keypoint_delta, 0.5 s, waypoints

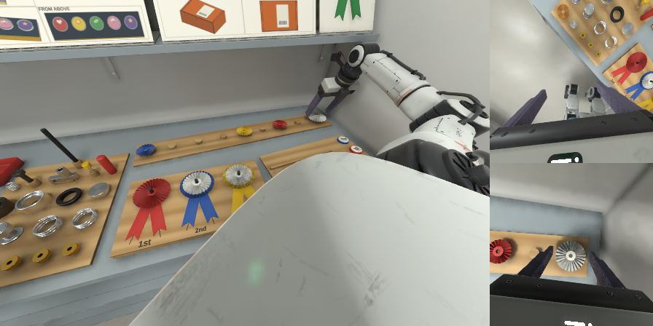R 331 364 678, -10 91 39, 97 0 24, 91. L -367 167 -43, 0 100 0, 35 0 94, 128. Base. Head -52 46. Camera 415, 0 72 70, 100 0 0

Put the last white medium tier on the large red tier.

R500516501499499500499499501 L500500500 B500500500 E500500
